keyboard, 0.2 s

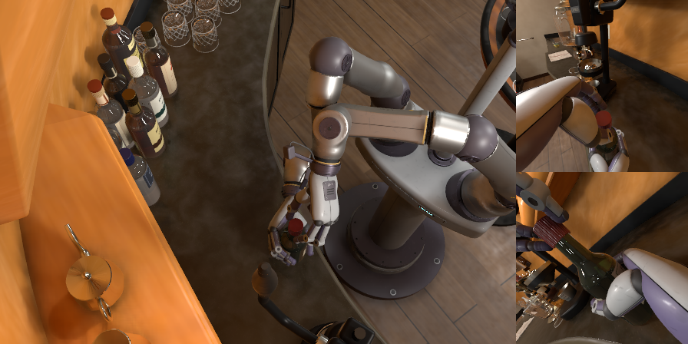R 83 1204 340, 45 18 -87, -89 1 -46, 32, tips 17 27 135, 25 77 137, 5 73 136, -15 82 132. L 67 1069 367, -46 87 -19, -38 0 93, 41, tips 16 -23 137, 25 -80 138, 5 -81 138, -11 -30 88. Camera 2199, -2 90 43, 100 2 0

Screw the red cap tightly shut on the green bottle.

R> x15 L> w1 q10 x1
